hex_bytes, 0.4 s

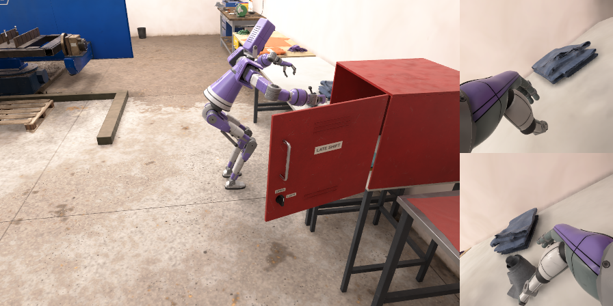R 645 856 2316, -8 41 91, 100 0 9, 96, tips 15 -12 123, 21 106 124, 4 107 125, -12 107 122. L 521 814 2791, 34 94 0, -94 34 0, 47, tips 15 -16 124, 21 -78 125, 4 -78 125, -12 -78 122. Base. Camera 1742, 0 50 87, 100 0 0

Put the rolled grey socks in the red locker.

80D802954800800800000800800800800800800800800800800800800800800800800800800842800800800800800800800800800800800800800800800
